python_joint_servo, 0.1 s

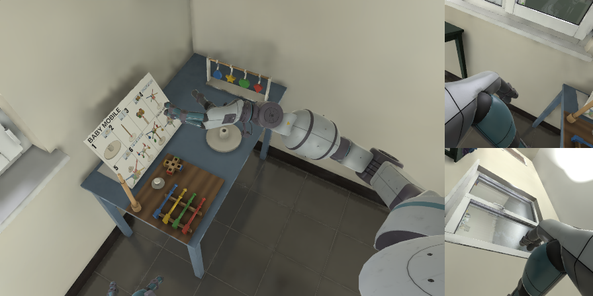R joints 39 43 -19 116 -74 16 59, 749 -164 539, 98 21 6, -22 90 38, 119, tips 21 -14 152, 30 130 154, 6 130 155. L joints 3 29 -1 135 13 -73 90, 547 262 222, 43 -54 -72, -63 -75 19, 119, tips 21 14 152, 30 -130 154, 6 -130 154. Torso joints 528. Base. Camera 248 224 1251, 36 -41 -84, -73 -68 2
right.servo_j([0.682, 0.751, -0.332, 2.018, -1.295, 0.274, 1.029])
right.gripper.move(0.119)
right.move_thumb(0.021, -0.014, 0.152)
right.move_index(0.030, 0.130, 0.154)
right.move_middle(0.006, 0.130, 0.155)
left.servo_j([0.051, 0.511, -0.012, 2.351, 0.232, -1.275, 1.572])
left.gripper.move(0.119)
left.move_thumb(0.021, 0.014, 0.152)
left.move_index(0.030, -0.130, 0.154)
left.move_middle(0.006, -0.130, 0.154)
torso.move(0.528)
base.move(0.000, 0.000, 0.000)

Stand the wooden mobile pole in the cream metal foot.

right.servo_j([0.741, 0.725, -0.414, 1.998, -1.332, 0.125, 1.164])
left.servo_j([0.052, 0.512, -0.011, 2.353, 0.234, -1.276, 1.572])
left.move_thumb(0.021, 0.013, 0.152)
